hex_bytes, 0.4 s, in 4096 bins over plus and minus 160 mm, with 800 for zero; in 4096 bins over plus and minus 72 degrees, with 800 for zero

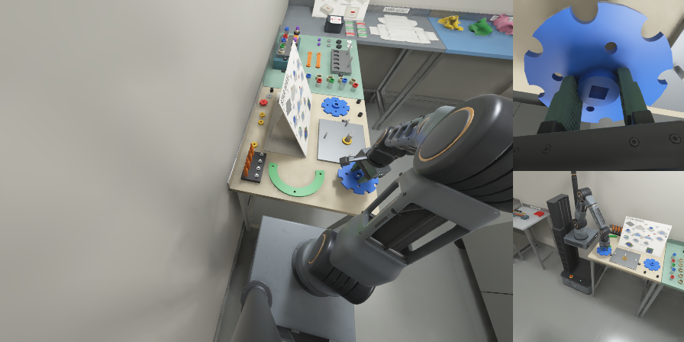R 386 571 315, 0 100 0, -22 0 98, 41. Base. Head 12 60. Camera 641, 0 87 50, 100 0 0

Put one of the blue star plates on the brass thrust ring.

685BF5671800800800AA4800800800800800
